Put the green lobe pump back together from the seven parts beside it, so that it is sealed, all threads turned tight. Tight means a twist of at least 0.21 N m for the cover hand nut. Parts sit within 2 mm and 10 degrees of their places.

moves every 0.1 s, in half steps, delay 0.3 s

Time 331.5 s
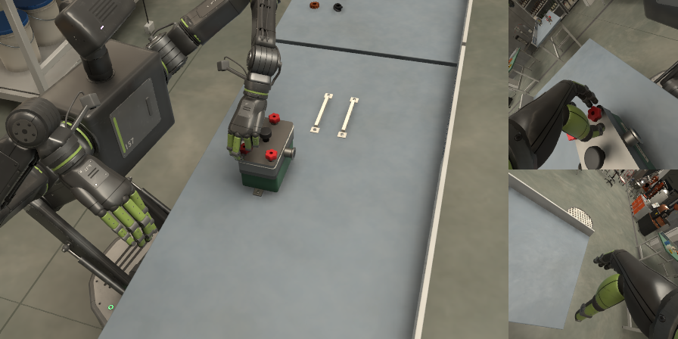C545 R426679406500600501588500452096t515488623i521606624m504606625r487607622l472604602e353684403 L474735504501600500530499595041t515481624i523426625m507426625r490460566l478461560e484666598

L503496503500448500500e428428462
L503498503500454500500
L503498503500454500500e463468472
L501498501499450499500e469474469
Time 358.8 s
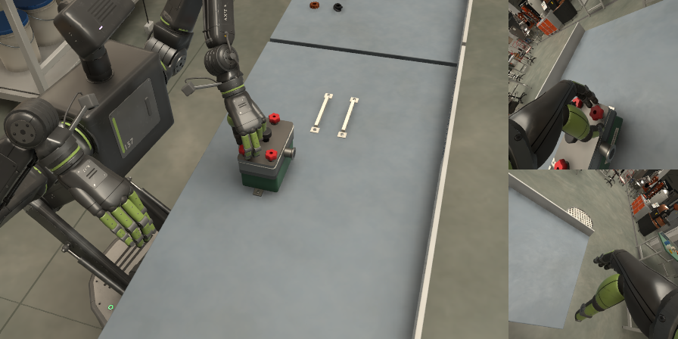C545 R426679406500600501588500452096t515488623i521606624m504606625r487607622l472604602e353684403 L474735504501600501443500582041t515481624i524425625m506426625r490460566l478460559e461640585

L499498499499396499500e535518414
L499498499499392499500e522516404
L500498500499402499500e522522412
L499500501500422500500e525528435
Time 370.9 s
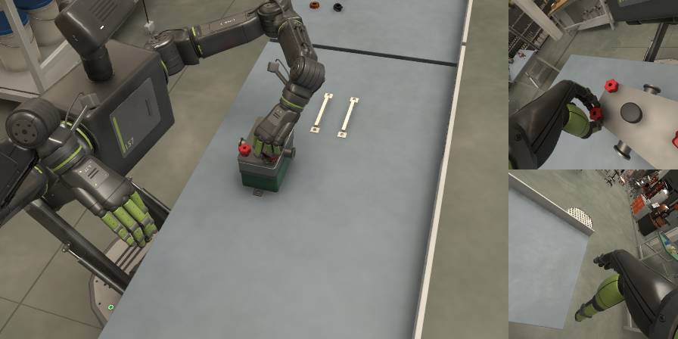C545 R426679406500600501588500452096t515488623i521606624m504606625r487607622l472604602e353684403 L491735498500600500580500560022t515473624i525436626m506435625r490460562l479460556e499691582

L500498503500522500500r500499497l500499498
L500498503500530500500t502468487i497520493l500499498
L500498503500540500500
L500498503500548500500e503502452
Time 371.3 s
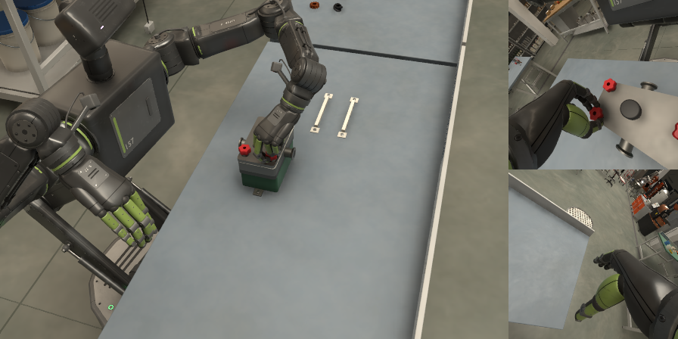C545 R426679406500600501588500452096t515488623i521606624m504606625r487607622l472604602e353684403 L491735498500600500585500553022t516472624i523436626m505435625r490460559l479460554e500691580

L500496503500550500500t500469487i498521492r500499499l500499499
L500496503500546500500
L500496503500542500500t497469487e497498463
L500496503500536500500t496469487r499499499
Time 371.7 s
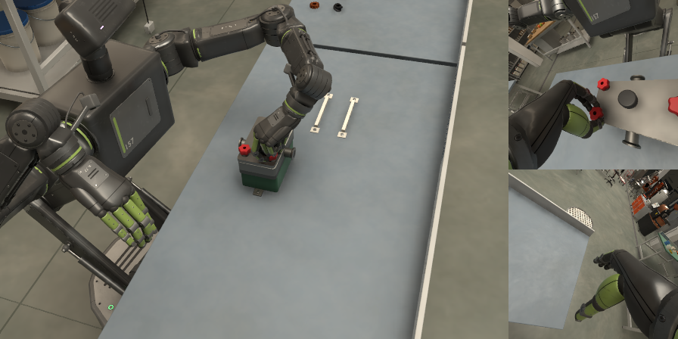C545 R426679406500600501588500452096t515488623i521606624m504606625r487607622l472604602e353684403 L491735498499600500597501524022t519472624i523435626m505436625r490459557l478459552e500692571

L500496503501532499500
L500496503501528499500
L500496503500522500500t494469487r500499500
L500496503500518500500
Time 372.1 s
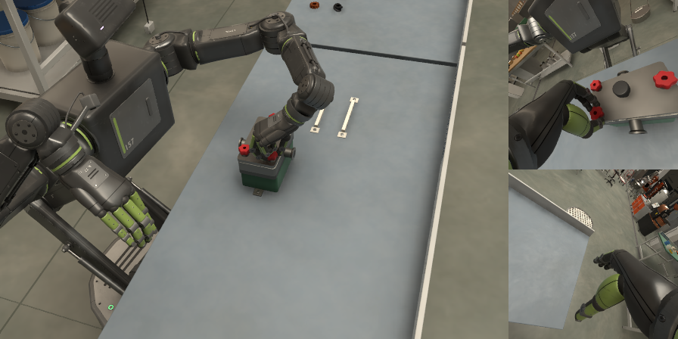C545 R426679406500600501588500452096t515488623i521606624m504606625r487607622l472604602e353684403 L491735498499600500600501495021t520472624i524435626m505436624r490458556l478458551e500693563

L500496506499512499500t492469487
hold
hold
L500496503t491469487
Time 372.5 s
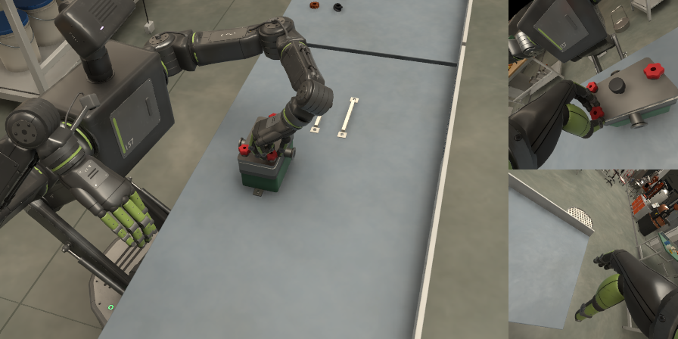C545 R426679406500600501588500452096t515488623i521606624m504606625r487607622l472604602e353684403 L491735498499600500598501480021t520472624i524435626m504437624r490457556l478458551e499693560

Lt496477492i497515495m501510496
Lt498492498i499505499m501504499
Lt501501500i500498500m500499500
Lt500503500i500496500m500498500
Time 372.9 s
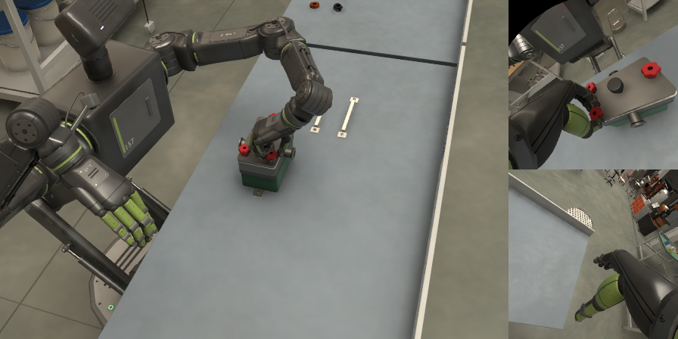C545 R427679406500600501588500452096t515488623i521606624m504606625r487607622l472604602e353684403 L491735498499600500598500480021t519472624i525436626m504435625r490457556l478458551e499693560

Lt500505500i500495500m499496500
Lt497512500i500487499m500488500r500501502l501502502
Lt496509500i499490499m501488500r500502506l500501503
Li499494499m502494500r500501504l501502505
Lt497501500i499500500r500501503l500501503
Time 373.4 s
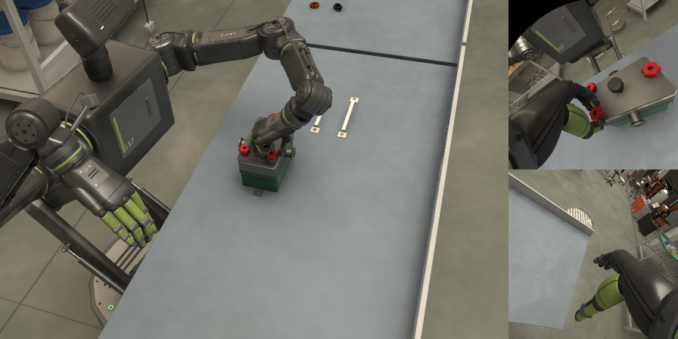C545 R426679406500600501588500452096t515488623i521606624m504606625r487607622l472604602e353684403 L491735498500600500598500479030t520476624i525431626m504432625r490457556l478458551e499693560

Lr500500502
Ll500500502
Lr500500502
Lr500500502
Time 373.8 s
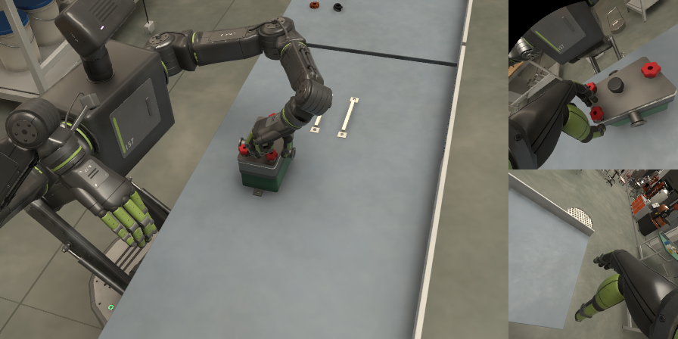C545 R426679406500600501588500452096t515488623i521606624m504606625r487607622l472604602e353684403 L491735498500600500598500479045t515483624i524423625m506423625r490459562l478460556e499693560

Lr500500502l500500502
L500494503r500500502
L500480503500498500500
L499464507500490500500r500501501l501500501e497478506
L503456531500466500500r500501501e500474551
L509454559500440500500e500478602
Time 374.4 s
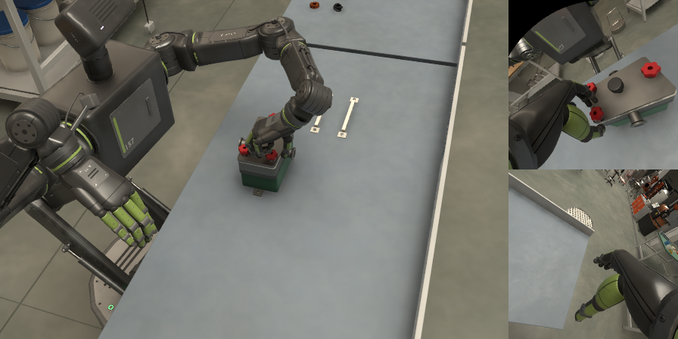C545 R426679406500600501588500452096t515488623i521606624m504606625r487607622l472604602e353684403 L492734498500600500598500479045t515483624i524423625m506423625r490459565l478460559e499692560

L510470586500422500500e494492643
L509488602500416500500e480506663
L505498606497418500500e463518666
L499504598499424501500e450520647
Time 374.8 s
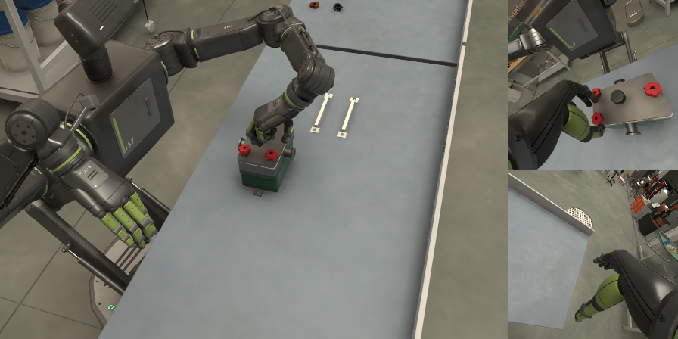C545 R426679406500600501588500452096t515488623i521606624m504606625r487607622l472604602e353684403 L493725506500600500599500512045t515483624i524423625m506423625r490460566l479460560e499688580

L498512571500440500500
L496514541500460500500
L497510517500478500500
hold
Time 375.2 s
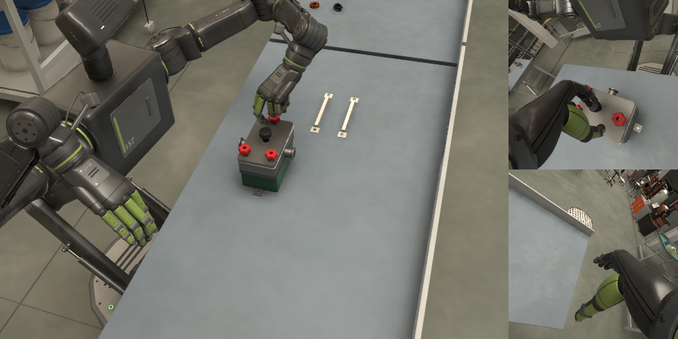C545 R426679407500600501588500452096t515488623i521606624m504606625r487607622l472604602e353684403 L494726528500600499575500566045t515483624i524423625m506423625r490460566l479460560e490692611

hold
hold
hold
hold
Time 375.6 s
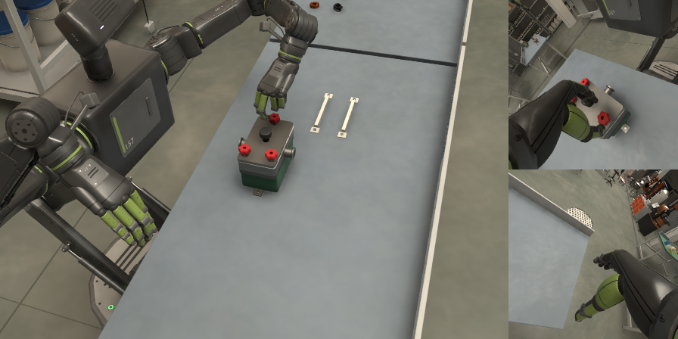C545 R426679406500600501588500452096t515488623i521606624m504606625r487607622l472604602e353684403 L494727531500600499565500576045t515483624i524423625m506423625r490460566l479460560e487693615

L501498501
hold
L500500500
hold
hold
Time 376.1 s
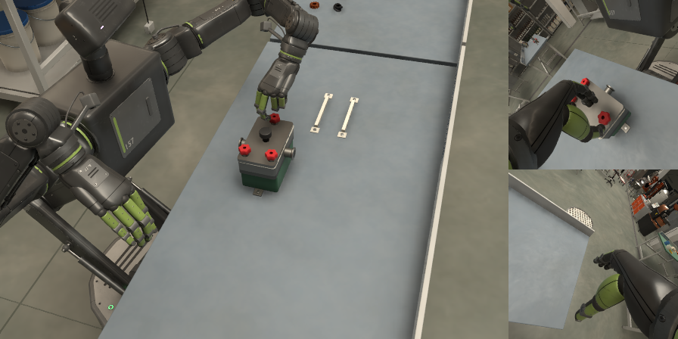C545 R426679406500600501588500452096t515488623i521606624m504606625r487607622l472604602e353684403 L494727531500600500566500575045t515483624i524423625m506423625r490460566l479460560e487693615

hold
L501512507500492500500
L503526511501486501500
L501532510501490501500
L500528506
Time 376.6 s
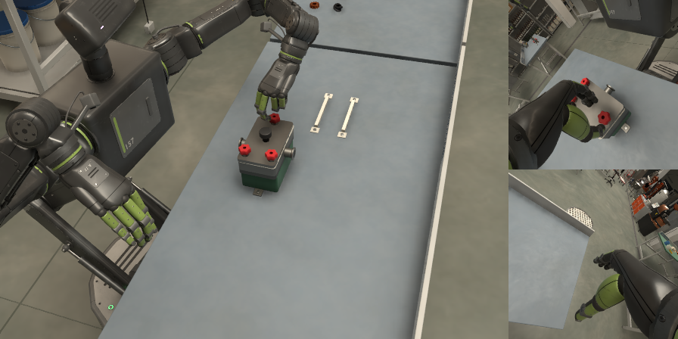C545 R426679406500600501588500452096t515488623i521606624m504606625r487607622l472604602e353684403 L494728531500600500565500576045t515483624i524423625m506423625r490460566l479460560e487694616

L500516503
L500504500
hold
hold
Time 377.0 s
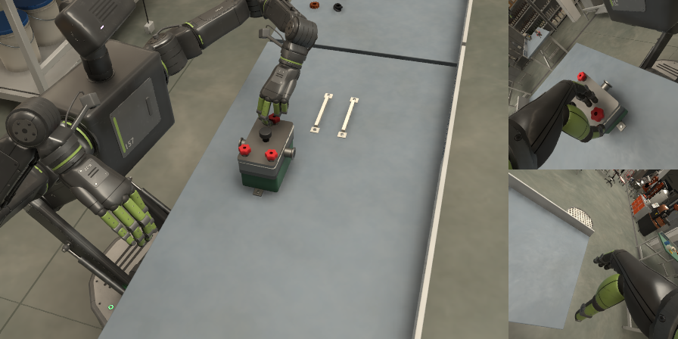C545 R426679406500600501588500452096t515488623i521606624m504606625r487607622l472604602e353684403 L494734533499600500560500580045t515483624i524423625m506423625r490460566l479460560e486697618

Lt500495500i500505500m500505500
hold
Li500505500m500505500
Lt500496500i500505500m500505500
Li500505500m500505500
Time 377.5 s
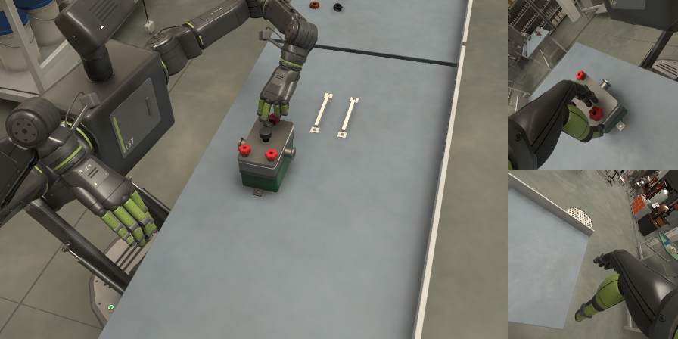C545 R426679406500600501588500452096t515488623i521606624m504606625r487607622l472604602e353684403 L495735533499600500560500580041t515481624i524426625m506426625r490460566l479460560e486697618

Lt500496500i500505500m500505500
Lt500496500i500505500m500505500
Lt500496500i500506500m501500500
Lt500496500i500501500m500499500
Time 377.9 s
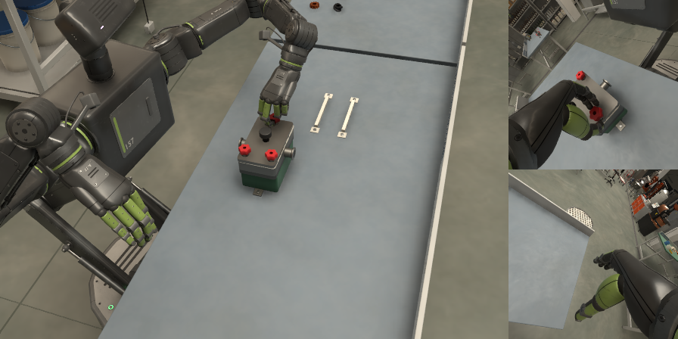C545 R426679406500600501588500452096t515488623i521606624m504606625r487607622l472604602e353684403 L494735533499600500560500580030t515477624i524432625m506432625r490460566l479460560e486697618

L500500503t500495499i499504499m500504499
Lt501483495i498509497m499511496r500499498l500500498
Lt502477492i498514495m500514494r500500497
Lm500513495l501500497
L499498501500502500500t502477492i498514496m500514495r500500497
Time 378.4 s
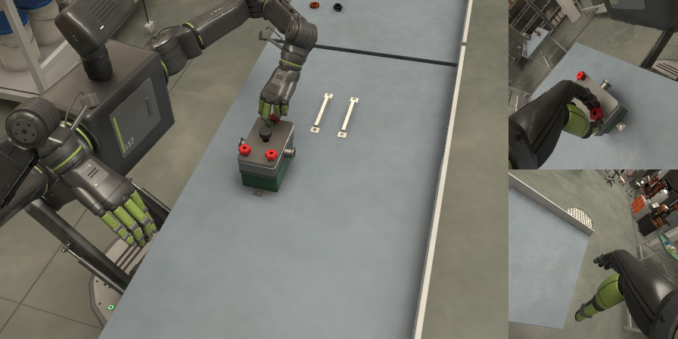C545 R426679406500600501588500452096t515488623i521606624m504606625r487607622l472604602e353684403 L494735533499600500560500580025t515473624i524434626m506433626r490460566l479460559e486697618

L499498501500506500500t502475492i497515496r500500497l501500498
L500498503500508500500t502474491m499515495r500500497l500500498
L500498503500508500500t503471489i497516495m499516494r500500497l500500498
L500498503500510500500t503468487i497518493m500517492l500500498
L500500503499514499500r500499497l500499498
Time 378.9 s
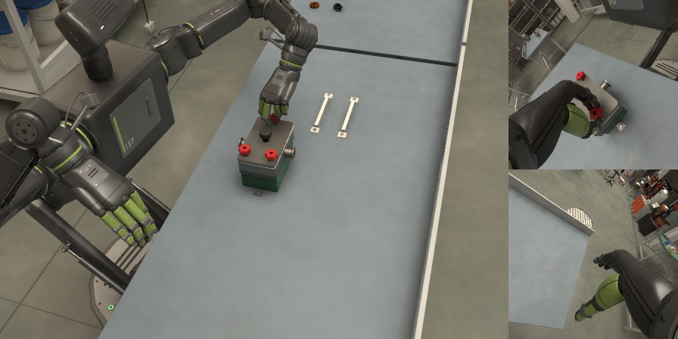C545 R426679406500600501588500452096t515488623i521606624m504606625r487607622l472604602e353684403 L494735533499600500563500578022t516472624i524436626m506435625r490460561l479460556e487697617

L500498503500522500500l500499498
L500498503500530500500e513492479
L500498503500540500500
L500498503500548500500t499468487m499516493r499499499l500499499
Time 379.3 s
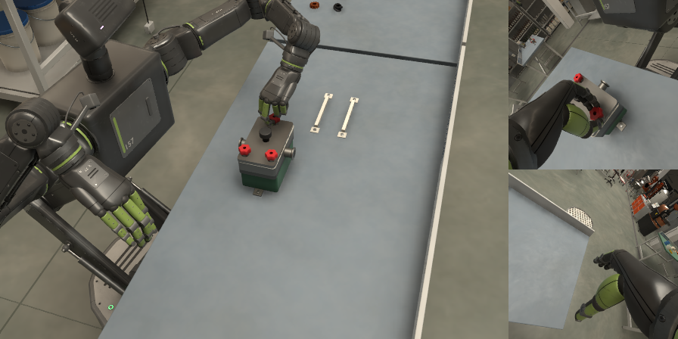C545 R426679406500600501588500452096t515488623i521606624m504606625r487607622l472604602e353684403 L494735533500600500569500572022t517472624i523435626m506435625r490460558l479460553e488696615

L500498503500550500500
L499498504500548500500e518492462
L499498504500544500500t497469487r500498499
L500498503500538500500
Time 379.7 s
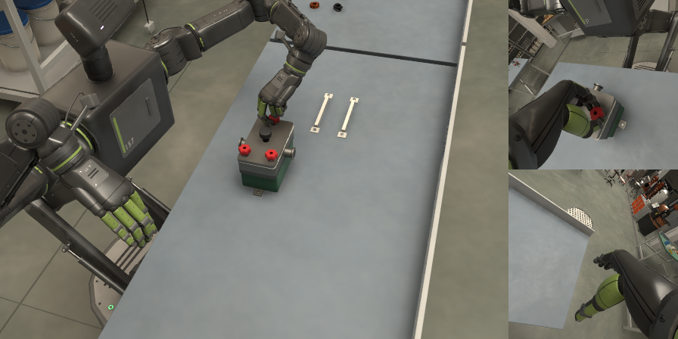C545 R426679406500600501588500452096t515488623i521606624m504606625r487607622l472604602e353684403 L495735532500600500588500548022t519472624i523435626m506436625r490459557l478459552e492695608

L501498504500532500500t495469487l500500499
L500498506501528499500
L500498506501524499500t492470488i499520493
L501498504500520500500t491470487m500514494
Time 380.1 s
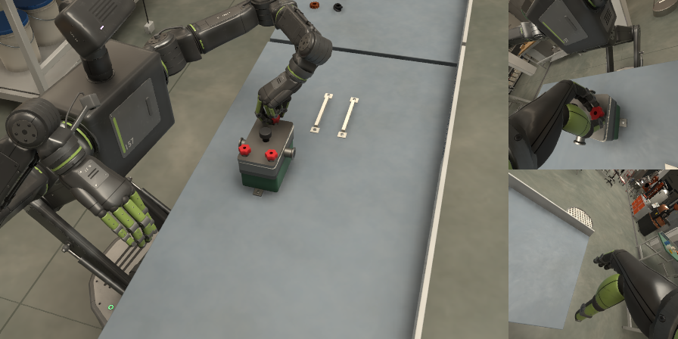C545 R426679406500600501588500452096t515488623i521606624m504606625r487607622l472604602e353684403 L494735532499600500598501520021t522471624i522434626m505436625r490457556l478458551e495695601

hold
Lt490470487
hold
Lt490470487i497517494m501516493
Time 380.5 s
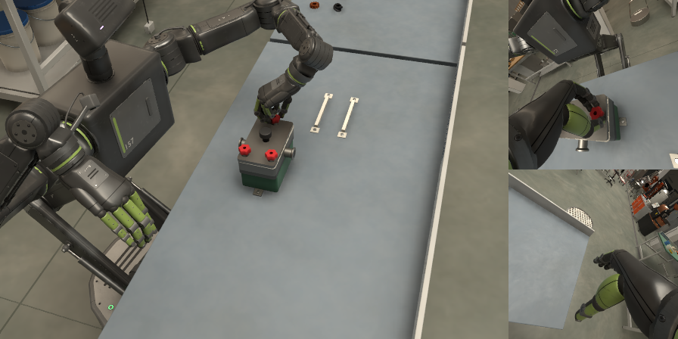C545 R426679406500600501588500452096t515488623i521606624m504606625r487607622l472604602e353684403 L494735532499600500600501504020t521471624i524435626m505436625r490457556l478458551e496695598

Lt496478492i498513496m501512495
Lt497492498i499504499m501504499
Lt500501500i500499500m500499500
L500496503t499503500i500497500m500497500
Lt499505500i500496500m499495500
Lt496517500i500484499m500483499r500502503l501501504
Lt495519500i499482499m501480499r500503504l500501503
Lt495514501i499487500m502487500r500502507l501502506
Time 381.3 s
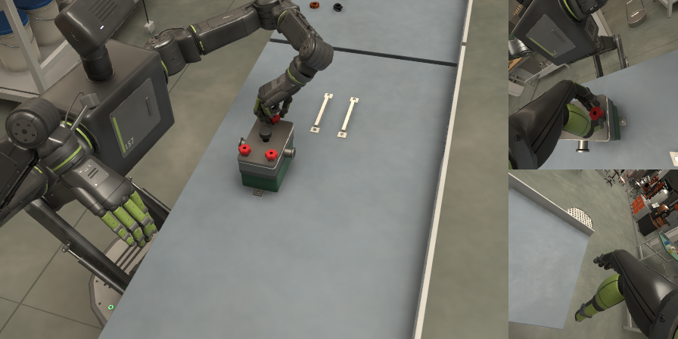C545 R426679406500600501588500452096t515488623i521606624m504606625r487607622l472604602e353684403 L495735533500600500600500504025t521473624i525433626m504433626r490457556l478458551e496694598

Lt497505500m502496500r500500504l500501503
Lr500500503l500500503
Lr500500502l500500502
Lt499500500r500500502
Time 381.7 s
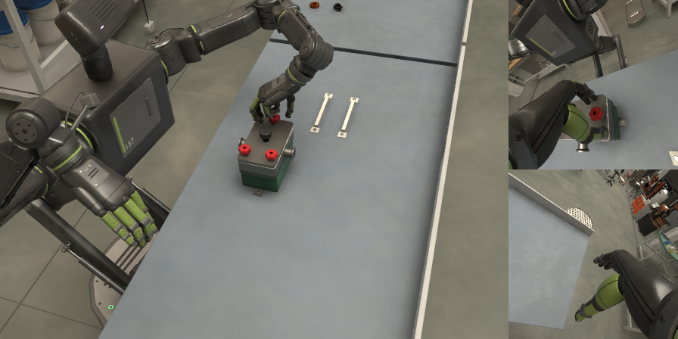C545 R426679406500600501588500452096t515488623i521606624m504606625r487607622l472604602e353684403 L495735533500600500600500504061t516491624i524416625m505414625r490460561l478460555e496694598

Lr500500502
Lr500500502l501500501
L499496501
L499482501e499486496
L500466500l500501501
L497442497
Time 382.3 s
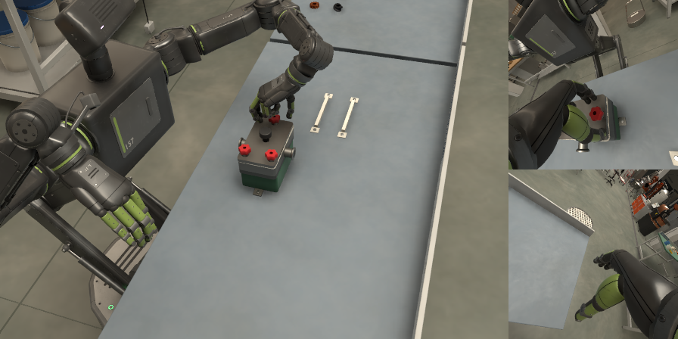C545 R427679406500600501588500452096t515488623i521606624m504606625r487607622l472604602e353684403 L495734533500600500600500504060t515491624i524416626m506415625r490459565l479460559e496694598

L491426492
L476426473
L462434454501500499500e501458456
L453442439e500456446
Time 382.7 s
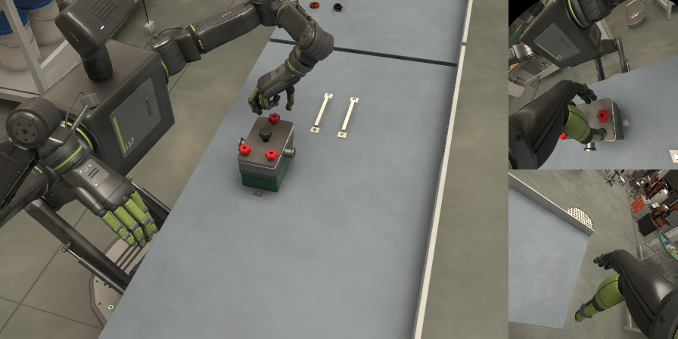C545 R427679406500600501588500452096t515488623i521606624m504606625r487607622l472604602e353684403 L494723531500600500600500504060t515491624i524416626m506415625r490459566l478461560e496689596

L452448435e498460442
L452454438e497466443
L456458445e495470445
L466466458e494476458
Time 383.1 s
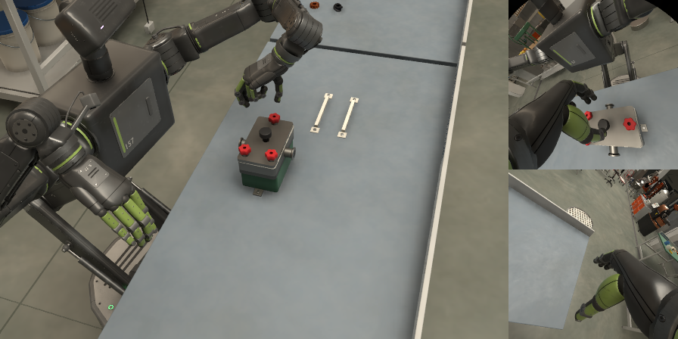C545 R426679406500600501588500452096t515488623i521606624m504606625r487607622l472604602e353684403 L485710519500600501600500503060t515491624i524416626m506415625r490459566l478461560e496680585

L476476473
L489488489
L497496500
hold
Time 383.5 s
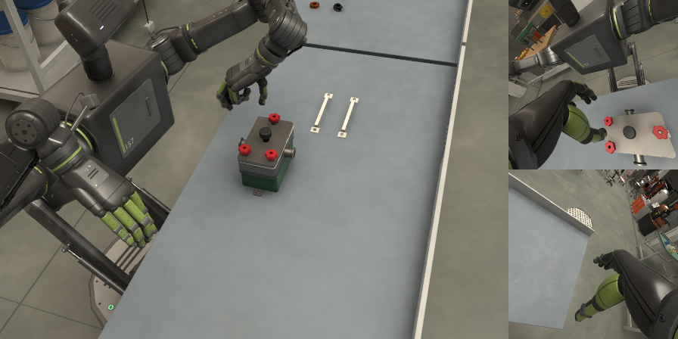C545 R426679406500600501588500452096t515488623i521606624m504606625r487607622l472604602e353684403 L477703509500600501600500503060t515491624i524416626m506415625r490459566l478461560e494675575

hold
hold
hold
hold
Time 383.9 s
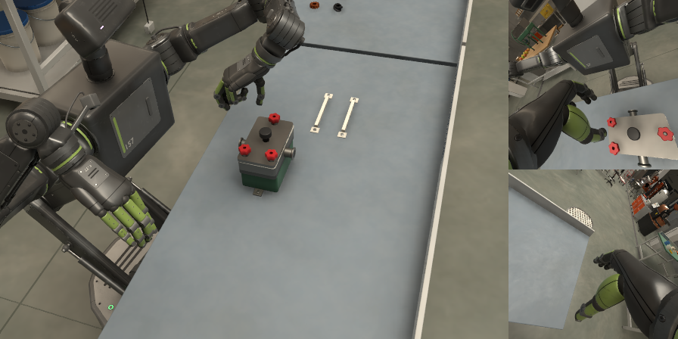C545 R427679406500600501588500452096t515488623i521606624m504606625r487607622l472604602e353684403 L477702508500600500600500503060t515491624i524416626m506415625r490459566l478461560e494675575

hold
hold
hold
hold
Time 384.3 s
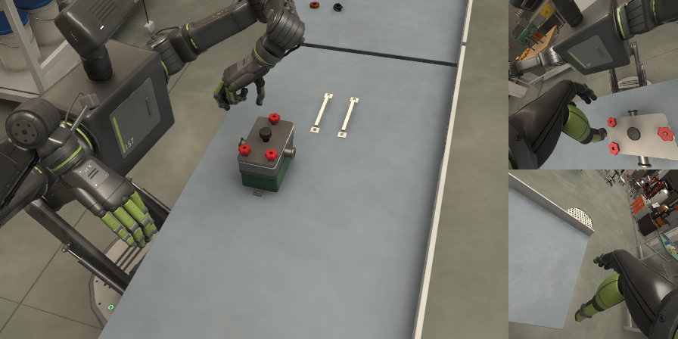C545 R426679406500600501588500452096t515488623i521606624m504606625r487607622l472604602e353684403 L477702508500600500600500503060t515491624i524416626m506415625r490459566l478461560e494675575

hold
hold
